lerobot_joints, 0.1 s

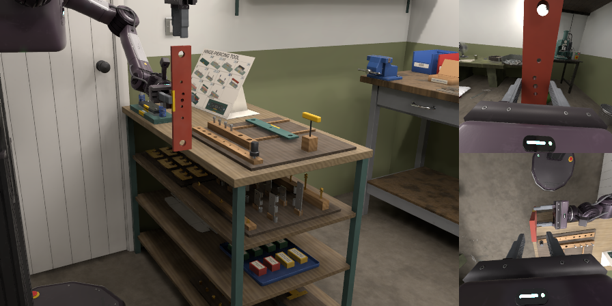R joints -34 145 50 113 -70 39 149, 441 -179 1255, 0 1 -100, -18 98 1, 44. L joints 65 22 -121 89 36 14 -113, 439 -172 1071, 17 -99 2, -99 -17 0, 56. Torso joints 882. Base. Camera 190 -1461 1361, 28 90 -33, 96 -29 1
{"right_j1.pos": -33.8, "right_j2.pos": 144.9, "right_j3.pos": 49.9, "right_j4.pos": 113.2, "right_j5.pos": -69.9, "right_j6.pos": 38.7, "right_j7.pos": 148.9, "right_grip.pos": 40, "left_j1.pos": 65.5, "left_j2.pos": 21.8, "left_j3.pos": -120.8, "left_j4.pos": 89.0, "left_j5.pos": 36.3, "left_j6.pos": 14.2, "left_j7.pos": -112.6, "left_grip.pos": 51, "t1.pos": 881.9, "forward.pos": 0.0, "left.pos": 0.0, "turn_left.pos": 0.0}

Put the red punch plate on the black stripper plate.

{"right_j1.pos": -35.9, "right_j2.pos": 144.1, "right_j3.pos": 50.0, "right_j4.pos": 114.3, "right_j5.pos": -69.1, "right_j6.pos": 36.2, "right_j7.pos": 149.8, "right_grip.pos": 40, "left_j1.pos": 63.8, "left_j2.pos": 21.8, "left_j3.pos": -120.3, "left_j4.pos": 88.1, "left_j5.pos": 38.6, "left_j6.pos": 15.5, "left_j7.pos": -113.0, "left_grip.pos": 42, "t1.pos": 882.3, "forward.pos": 0.1, "left.pos": -0.1, "turn_left.pos": 0.0}
